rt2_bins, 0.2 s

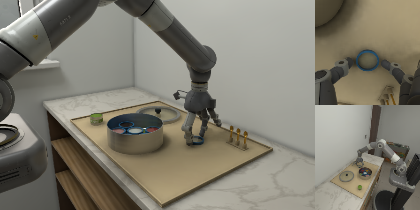R 691 -60 893, 0 0 -100, 98 20 0, 67, tips 0 -47 176, 30 123 159, 0 44 178, -30 125 157. Base. Camera 25 -630 1300, 61 73 -32, 77 -64 1

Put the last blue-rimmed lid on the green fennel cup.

0 128 127 125 128 128 128 177 128 129 128 128 128 128 128 127 128 128 128 128 128 128 128
